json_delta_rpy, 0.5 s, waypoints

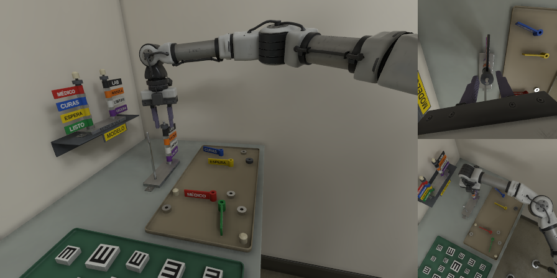R 886 170 167, -1 -2 -100, -62 -79 2, 38. Camera 256 467 381, 73 -57 -38, -63 -78 -5

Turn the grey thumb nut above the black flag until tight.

{"arm": {"position": {"x": 0.6, "y": -0.3, "z": -0.7}, "rotation": {"roll": 0.0, "pitch": 0.8, "yaw": 64.6}}}
